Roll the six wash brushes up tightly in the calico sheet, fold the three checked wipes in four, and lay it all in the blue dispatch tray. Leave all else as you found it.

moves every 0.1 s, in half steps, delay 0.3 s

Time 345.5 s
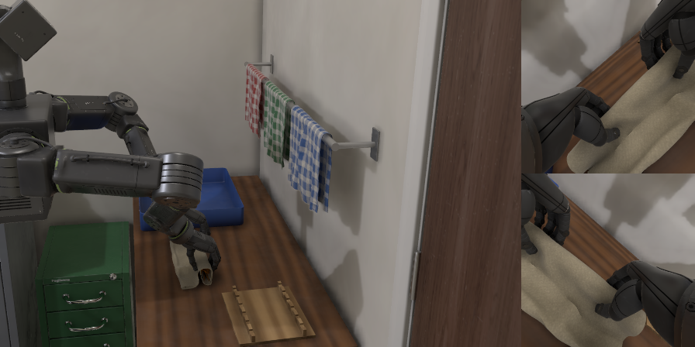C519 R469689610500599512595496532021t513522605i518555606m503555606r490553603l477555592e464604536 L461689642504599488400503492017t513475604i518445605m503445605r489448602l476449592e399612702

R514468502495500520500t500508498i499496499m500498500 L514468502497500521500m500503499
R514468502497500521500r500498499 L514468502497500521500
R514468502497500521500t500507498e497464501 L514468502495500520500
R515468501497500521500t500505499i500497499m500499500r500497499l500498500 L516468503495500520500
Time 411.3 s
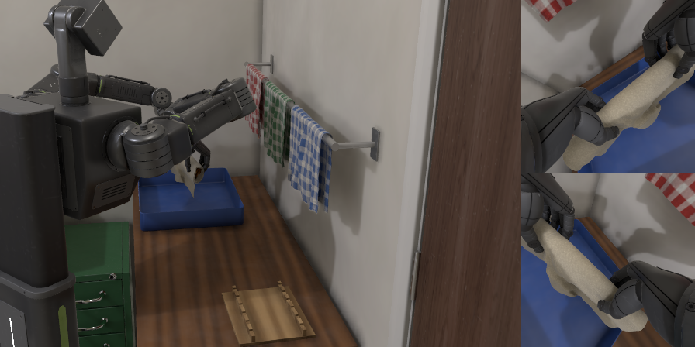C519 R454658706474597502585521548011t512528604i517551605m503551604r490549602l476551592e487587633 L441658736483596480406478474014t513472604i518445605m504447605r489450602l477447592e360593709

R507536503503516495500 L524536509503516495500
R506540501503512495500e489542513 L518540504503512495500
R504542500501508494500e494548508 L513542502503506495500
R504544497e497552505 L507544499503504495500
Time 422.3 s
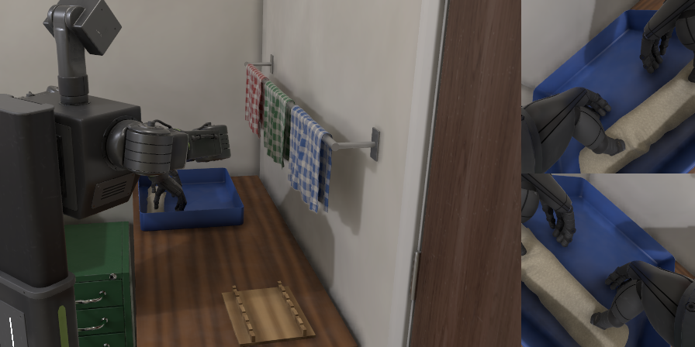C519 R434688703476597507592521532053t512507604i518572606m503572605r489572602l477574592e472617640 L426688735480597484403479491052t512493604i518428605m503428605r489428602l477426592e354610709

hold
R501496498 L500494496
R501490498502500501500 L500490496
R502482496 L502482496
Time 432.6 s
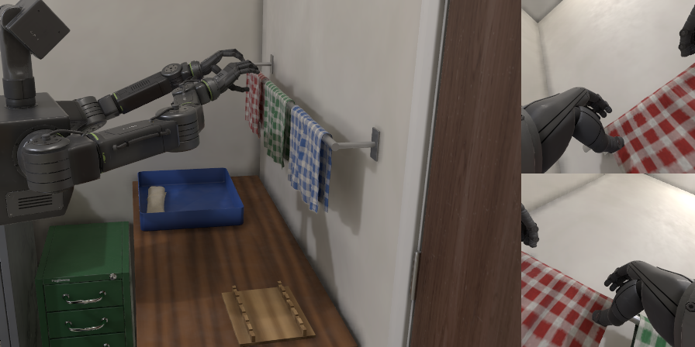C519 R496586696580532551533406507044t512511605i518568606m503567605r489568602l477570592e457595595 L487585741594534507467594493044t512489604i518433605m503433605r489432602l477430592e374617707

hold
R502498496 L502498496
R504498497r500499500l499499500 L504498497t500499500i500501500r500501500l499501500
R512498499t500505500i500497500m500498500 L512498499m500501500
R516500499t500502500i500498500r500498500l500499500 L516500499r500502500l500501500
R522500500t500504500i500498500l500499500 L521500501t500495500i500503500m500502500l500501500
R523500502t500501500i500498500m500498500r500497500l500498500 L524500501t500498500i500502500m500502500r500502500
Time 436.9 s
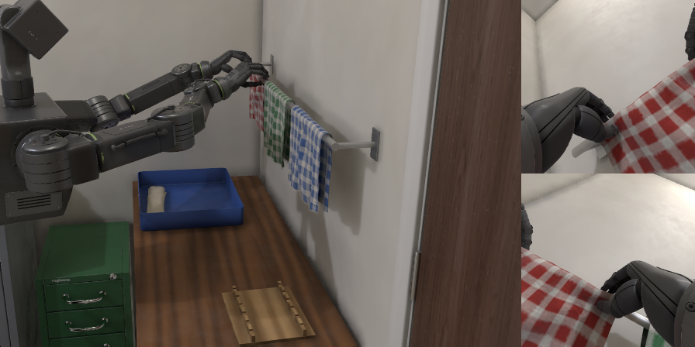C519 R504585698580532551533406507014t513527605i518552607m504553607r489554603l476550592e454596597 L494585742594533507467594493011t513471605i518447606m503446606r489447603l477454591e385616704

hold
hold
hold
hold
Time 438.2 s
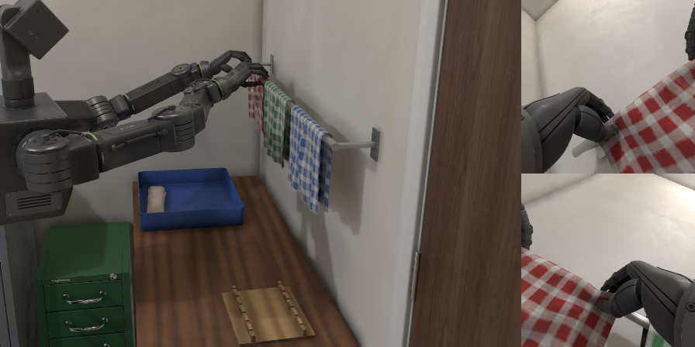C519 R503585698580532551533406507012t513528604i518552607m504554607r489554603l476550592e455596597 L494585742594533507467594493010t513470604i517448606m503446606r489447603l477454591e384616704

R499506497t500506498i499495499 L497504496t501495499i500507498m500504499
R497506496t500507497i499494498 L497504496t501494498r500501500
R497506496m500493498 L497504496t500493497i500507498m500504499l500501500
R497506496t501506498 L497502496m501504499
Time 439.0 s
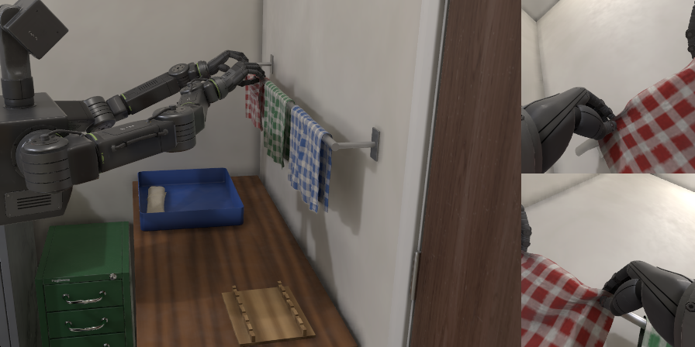C519 R501585697580532551533406507003t513534603i517547605m503551606r489553603l477549592e455596596 L492585742594534507467594493000t513463603i518452606m503450605r489450602l477454591e382617705

R489498495m500494498r500497499 L487492494
R487496494 L486492493
R486494493t501507497 L486492493r500501500
R488492492t500504499i500496499 L486492491
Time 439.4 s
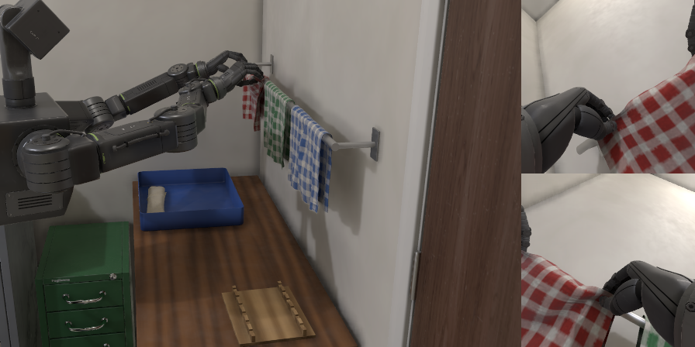C519 R500585697580532551533406507002t513534603i517547605m503550606r489551603l477549592e456596596 L491586742594534507467594493000t514464603i518452606m504451605r489451602l477455591e380617706

R488494492t500501500i500497499m500499499 L488492492
R492494494 Lr500501500
R494496495 L494496495
Rm500498500 L495496496
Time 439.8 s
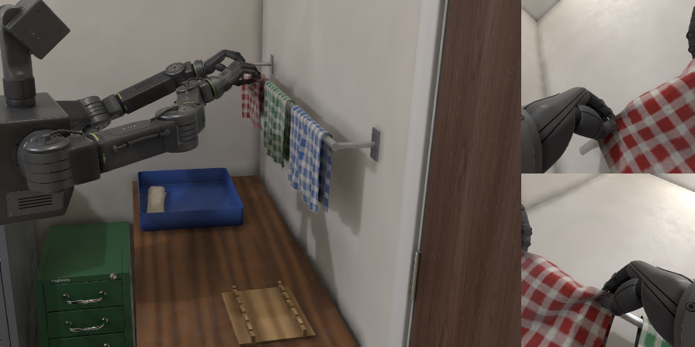C519 R498585697579532551534406507000t513534603i518547605m503547605r489549602l477549592e456595596 L489585741594534507467594493000t514464603i518452606m504451605r489452602l477455591e377617707

Lr501501500
hold
hold
Lr500501500
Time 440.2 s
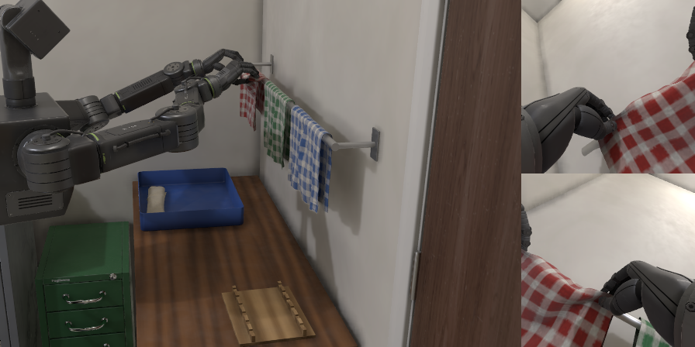C519 R497584696579532551534406507001t513533604i518547605m503547605r489549602l477549592e456595595 L488584741594534507467594493000t514464603i518452606m504451605r489453602l477455591e376616707

hold
R497498496
Lr500501499
hold
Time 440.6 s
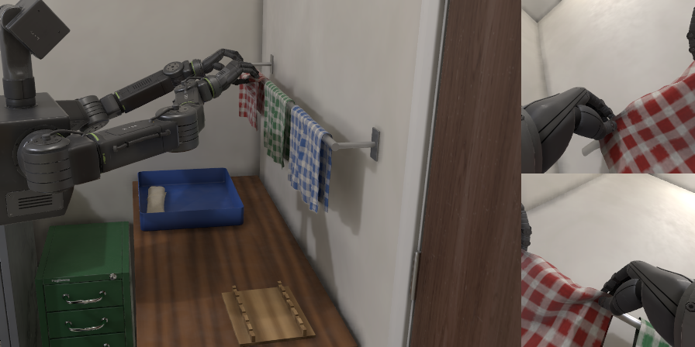C519 R497584696579532551534406507001t513533604i518547605m503546605r489549602l477549592e456595595 L488584741594534507467594493000t514464603i518452606m504451605r490454602l477455591e376616707

hold
hold
Lr500499500
hold
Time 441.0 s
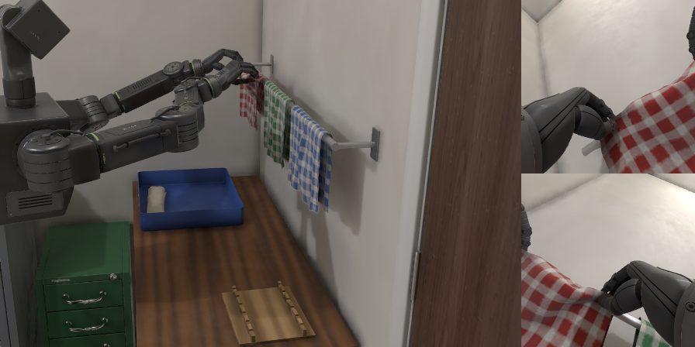C519 R497584696579532551534406507001t513533604i518547605m503546605r489549602l477549592e456595595 L488584741594534507467594493000t514464603i518452606m504451605r490455601l477455591e376616707

hold
hold
hold
Lr500499500
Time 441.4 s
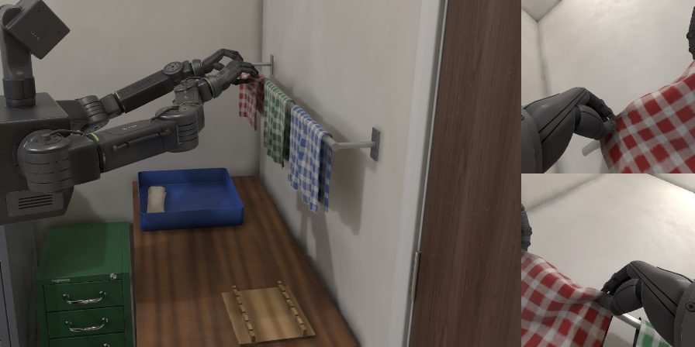C519 R497584696579532551534406507001t513533604i518547605m503546605r489549602l477549592e456595595 L488584741594534507467594493000t514464603i518452606m504451605r490454601l477455591e376616707

hold
hold
hold
hold
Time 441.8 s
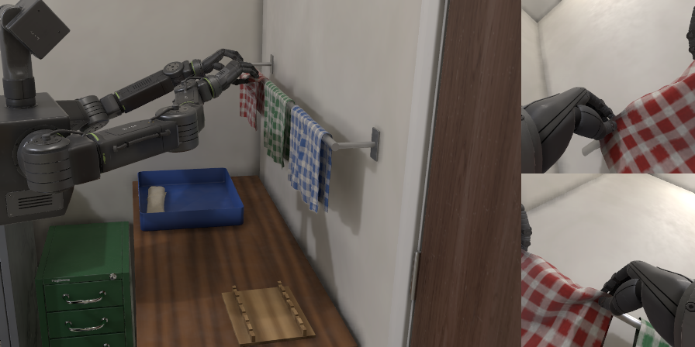C519 R497584696579532551534406507001t513533604i518547605m503546605r489549602l477549592e456595595 L488584741594534507467594493000t514464603i518452606m504451605r490454601l477455591e376616707

hold
R496496494e497492501 L496496494499500502500
R494494495500500504500 L495492493500500504500
R490490493498500508500 L490488493498500508500
R486486493498500513500 L486482493498500513500
R482482491497500516500 L482478491497500516500e470438517
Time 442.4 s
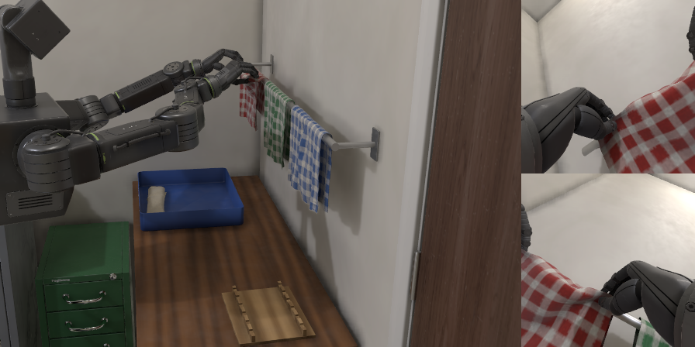C519 R497584696579532551534406507001t513533604i518547605m503546605r489549602l477549592e456595595 L488584741594534507466594493000t514464603i518452606m504451605r490453601l477455591e376616707

R480478490497500521500 L479476492497500521500e464424516
R478476491496500522500 L477476493496500522500
R476476491496500522500e493472501 L474478494495500524500
R476478491496500522500e492466498 L474478494495500524500
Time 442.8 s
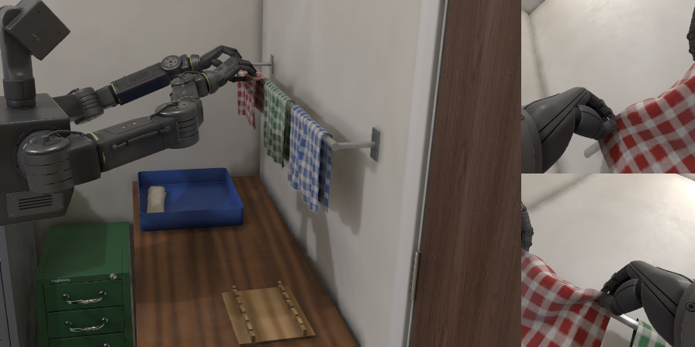C519 R495582696577539551540409508001t513533604i518547605m503546605r489549602l477549592e456593595 L486582740591541507460591492000t514464603i518452606m504451605r490453601l477455591e372610709

R476480491496500522500e491464500 L474480494495500524500
R477482489495500524500e490466502 L476482491495500524500
R477484489495500524500e488460501 L476482491495500524500
R477486489495498524500e489458499 L477486489495500524500
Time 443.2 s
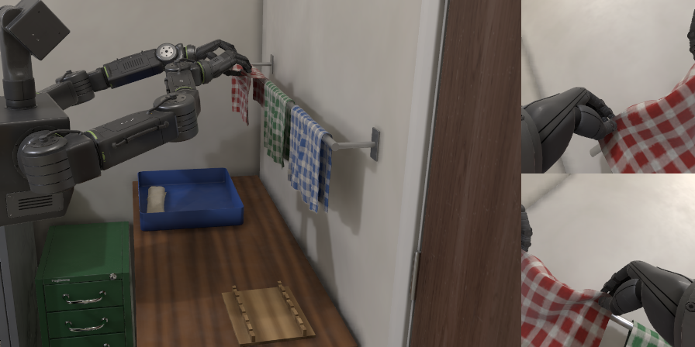C519 R491579695571549550552415510001t513533604i518546605m503546605r489549602l477549592e456589595 L482579740585553505448585489000t514464603i518452606m504451605r490453601l477455591e366597711

R477488489495500524500e486456498 L477486489495500524500
R477488489495500524500t500503499i500497499e484456497 L477488489495500524500
R477488489494500526500e483460498 L477488489494500526500
R477488487494500526500e483460498 L477490489496500527500
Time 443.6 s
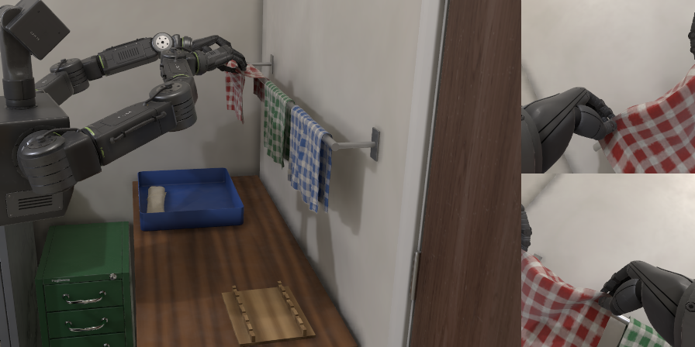C519 R487577694564560549563423513001t513533604i518546605m503546605r489549602l477549592e455582594 L478577739577564503437577487000t514464603i518452606m504451605r490453601l477455591e363589711

R477490487494500526500e483462498 L477488487496500527500
R477490487495500524500e481464498 L477488487497500525500
R477490487495500524500e481466498 L477490487495500524500
R477490487495500524500e482470496 L477492487495500524500
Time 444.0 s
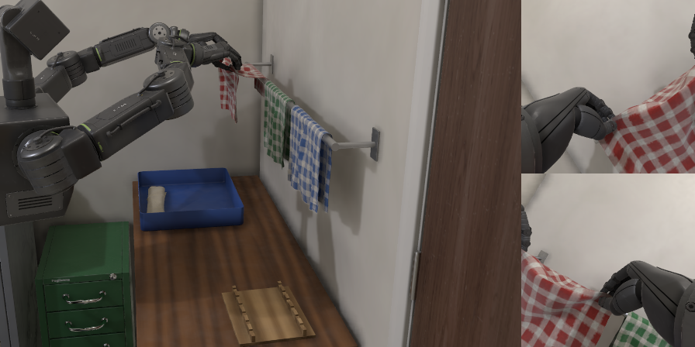C519 R484576693554570547573433515001t513533604i518546605m503546605r489549602l477549592e452575593 L474576737567574501427566485000t514464603i518452606m504451605r490453601l477455591e362584710

R478494485495500524500e486476498 L478494485495500524500
R478502481493500523500e493482497 L478502481496500522500
R478508476492500521500e497484492 L478508476497500521500
R479514474493502519500e499482488 L479514474497500521500
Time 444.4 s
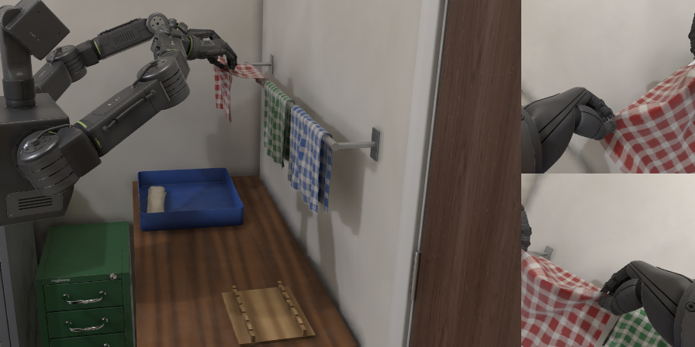C519 R480575691544578544581445517001t513533604i518546605m503546605r489549602l477549592e450569592 L470575736556583499418555483000t514464603i518452606m504451605r490453601l477455591e362580709

R477518474494502517500e500480487 L478518472497500521500
R478520472494502517500e499478484 L478520472498500519500
R479522470491502518500e497476483 L479520470496500518500
R479522470491502518500t500504498e495476482 L479522470496500518500
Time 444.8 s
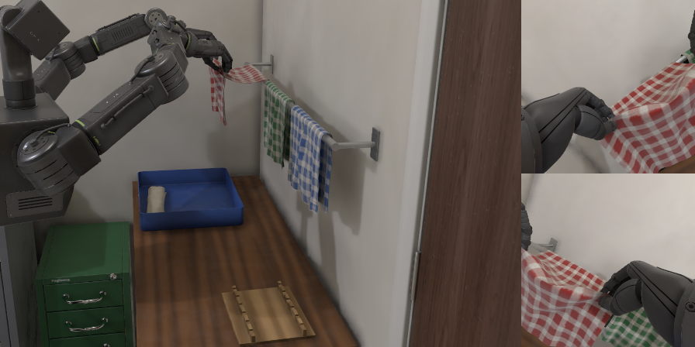C519 R476577688535584541587455518001t513533604i518546605m503546605r489549602l477549592e449565590 L467577733546589497412545482000t514464603i518452606m504451605r490453601l477455591e361577708

R479522470491502518500t500506498i499497499m501498499e496478485 L479522470496500518500
R480520473494500517500t501507498i499496499e500486487 L480520473497500516500
R483518476495500515500t501508498e503492488 L481518475498500514500
R487514481495500511500t501507498e501496494 L485514480498500513500
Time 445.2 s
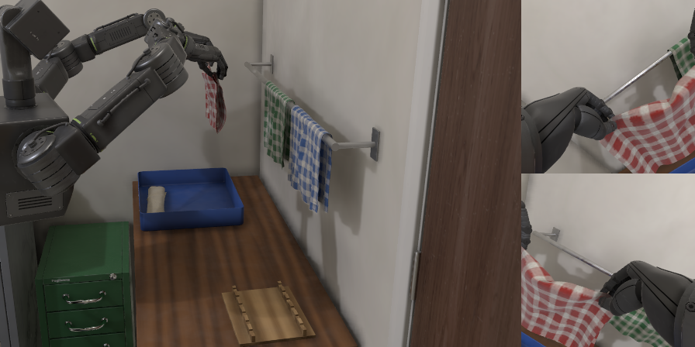C519 R472581684527589537592465519001t513533604i518546605m503546605r489549602l477549592e449561587 L463581728537593495408535481000t514464603i518452606m504451605r490453601l477455591e359576708

R492510485497502507500t500503499i500498499e499494497 L492508485498500508500
Ri500497499e498496499 L494504490
R496502494499500502500
hold
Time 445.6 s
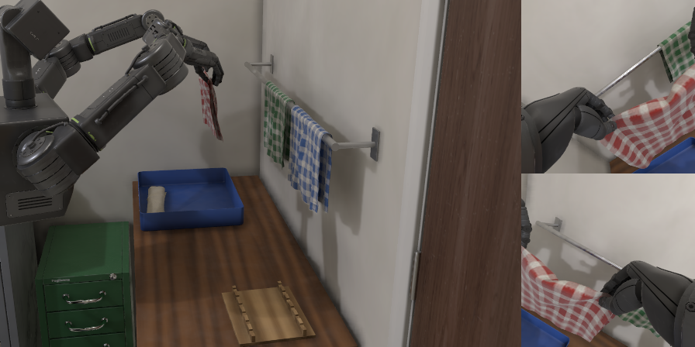C519 R470584680520592535594473520000t513533604i517546605m504546605r489549602l477549592e450559585 L460584725529595494406527480000t514464603i518452606m504451605r490453601l477455591e358576708

hold
hold
hold
hold
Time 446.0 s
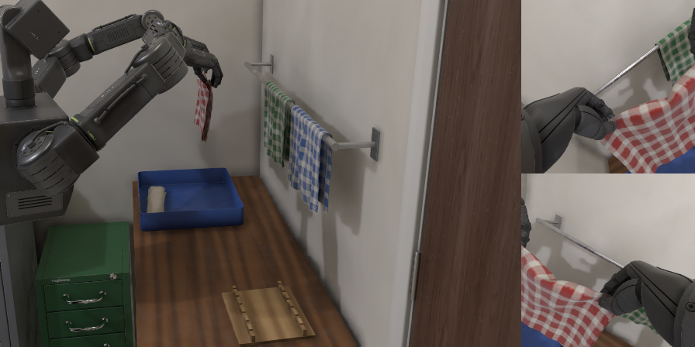C519 R469585680519592534594474520001t513532604i517546605m504546605r489549602l477549592e449558584 L460585724528596493406526480000t514464603i518452606m504451605r490453601l477455591e358576708

L499498497
hold
hold
hold
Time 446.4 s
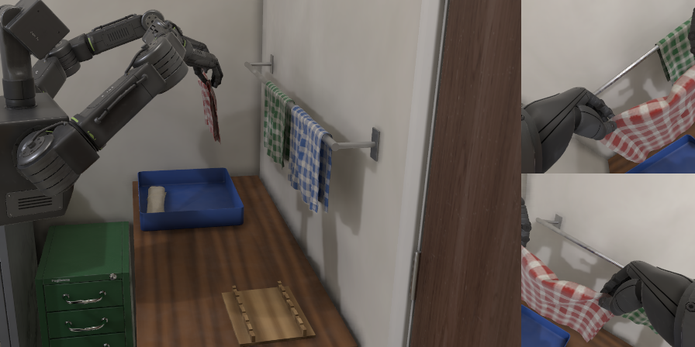C519 R469585680518592534594474520001t513532604i517546605m504546605r489549602l477549592e449558584 L460585724528596493406526480000t514464603i518452606m504451605r490453601l477455591e358576708

hold
hold
hold
hold
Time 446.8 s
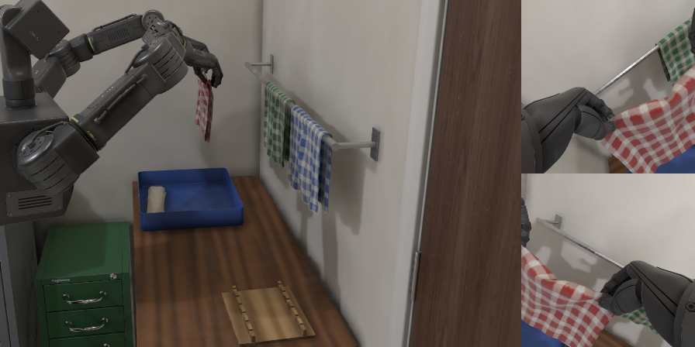C519 R469585680519592534594474520001t513532604i517546605m504546605r489549602l477549592e449558584 L460585725528596493406526480000t514464603i518452606m504451605r490453601l477455591e358576708

hold
hold
hold
hold
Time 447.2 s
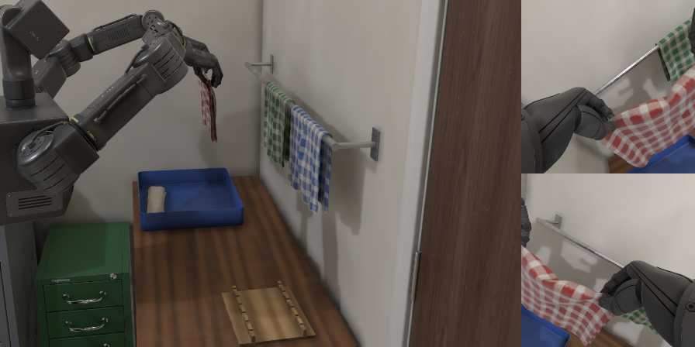C519 R469585680519592534594474520001t513532604i517546605m504546605r489549602l477549592e449558584 L460585725528596493406526480000t514464603i518452606m504451605r490453601l477455591e358576708

hold
hold
hold
hold
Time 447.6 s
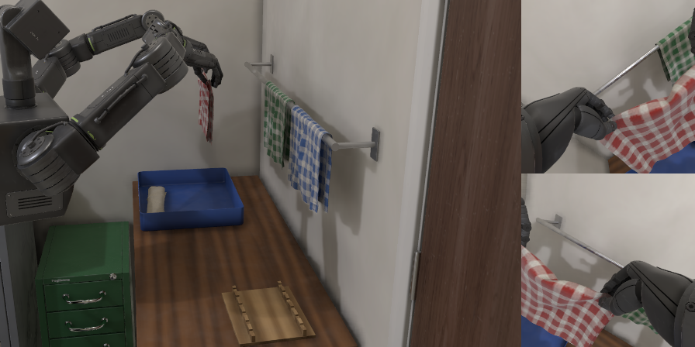C519 R469585680519592534594474520001t513532604i517546605m504546605r489549602l477549592e449558584 L460585725528596493406526480000t514464603i518452606m504451605r490453601l477455591e358576708

hold
hold
hold
hold
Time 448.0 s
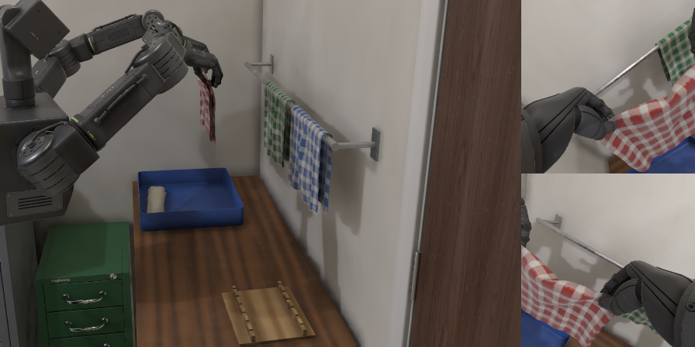C519 R469585680519592534594474520001t513532604i517546605m504546605r489549602l477549592e449558584 L460585725528596493406526480000t514464603i518452606m504451605r490453601l477455591e358576708

hold
hold
hold
hold
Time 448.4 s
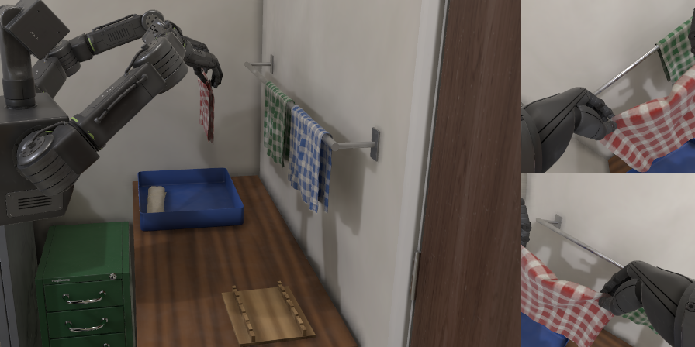C519 R469585680519592534594474520001t513532604i517546605m504546605r489549602l477549592e449558584 L460585725528596493406526480000t514464603i518452606m504451605r490453601l477455591e358576708

hold
hold
hold
hold
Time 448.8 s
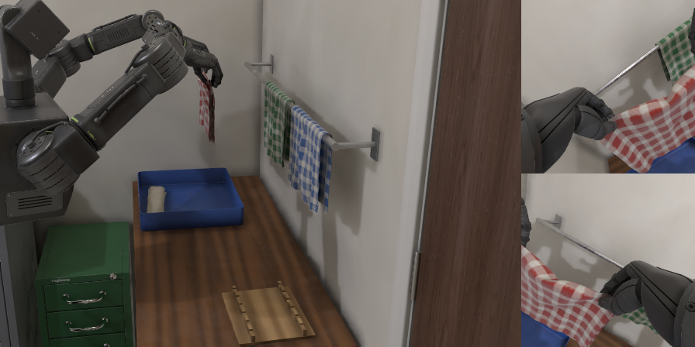C519 R469585680519592534594474520001t513532604i517546605m504546605r489549602l477549592e449558584 L460585725528596493406526480000t514464603i518452606m504451605r490453601l477455591e358576708

hold
hold
hold
R498502490499500502500 L500504491501500503500
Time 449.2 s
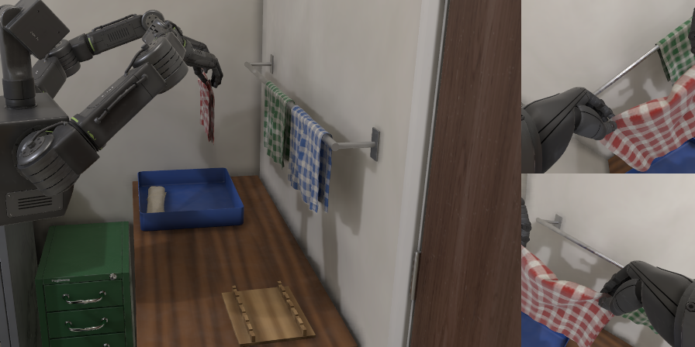C519 R469585680519592534594474520001t513532604i517546605m504546605r489549602l477549592e449558584 L460585725528596493406526480000t514464603i518452606m504451605r490453601l477455591e358576708

R495508482499502502500 L500510482
R494520466499502506500 L498522468499502506500
R492532452498504508500 L498532454498504508500
R490544438497504512500e521488457 L496544438498506513500
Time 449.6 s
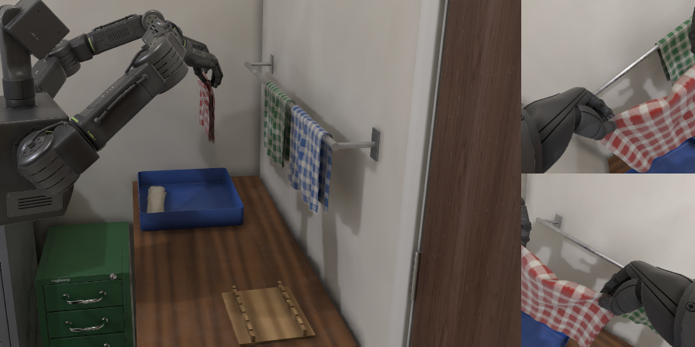C519 R469585679518592534595474520001t513532604i517546605m504546605r489549602l477549592e450558584 L460585724527596493405526480000t514464603i518452606m504451605r490453601l477455591e358576708

R488552428496506513500t501505499e509472449 L498552430498506513500
R487556421495506515500t501506498i500497499e500460445 L496556425498506514500
R486558418495508515500t501507498i500496499e494458444 L497558423498506514500
R486558418493508514500t501508497i500495498m500498499e489458448 L495558422498506514500
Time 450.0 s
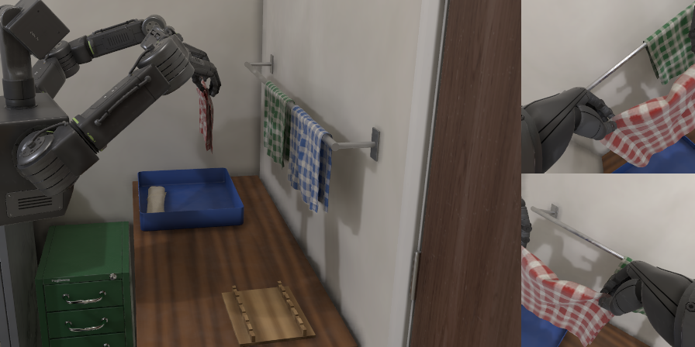C519 R468591672515593532596479518001t513532604i517546605m504546605r489549602l477549592e453558579 L460591717523597492404521482000t514464603i518452606m504451605r490453601l477455591e357577708

R488560419493508514500t501509497i500494498m500497499e495468451 L497560423498508514500
R488558419493506514500t501510496e505482453 L496558425498508514500
R485558420495506515500 L494558424497508516500
R480558422495506515500 L492558425498506514500
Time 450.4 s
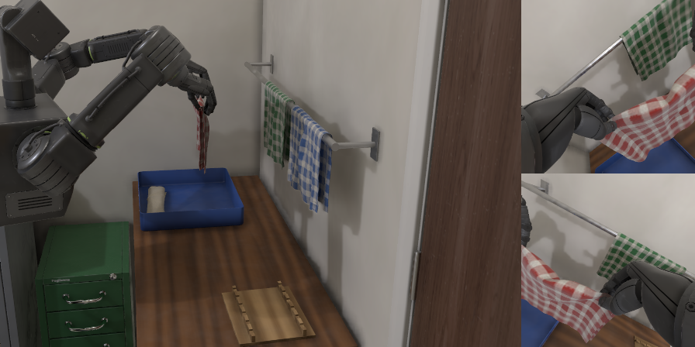C519 R466601659509595530598487515000t513533604i518545605m504546605r489549602l477549592e453551569 L459601705515598491402513485000t514464603i518452606m504451605r490453601l477455591e357578709

R476556424495508515500 L487556425499506515500
R473556427493508514500e502490468 L485554426499508515500
R470554428494508513500e494484471 L481554429499508515500
R468554427496506513500e497488470 L479554428498508513500
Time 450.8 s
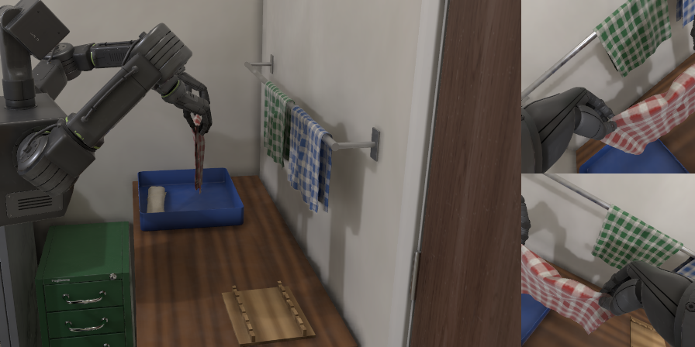C519 R463611647502596527599495511000t513533604i518545605m504546605r489549602l477549592e454548561 L458611693506599489401505489000t514464603i518452606m504451605r490453601l477455591e359578709

R468554427496506513500e507500468 L478554430498506513500
R469554425496506513500e513506468 L481554429498508513500e522496495
R468554427496508513500 L482554427498508513500
R470554428495508515500 L481554429500508513500
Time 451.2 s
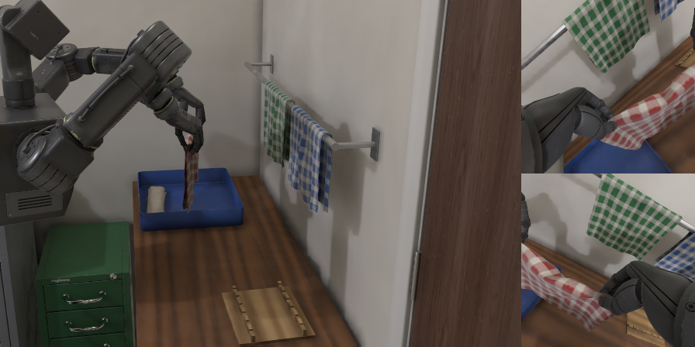C519 R458620635496597525600503507000t513533604i518545605m504546605r489549602l477549592e454547556 L455620682498599488400497493000t514464603i518452606m504451605r490453601l477455591e361578709

R469554430495508515500 L481554429500506513500
R468554433496506513500 L478554434500506513500
R469554441497506512500t501509497i499495498 L478554440498506513500
R467552453497504512500t501510497 L475550455498504513500
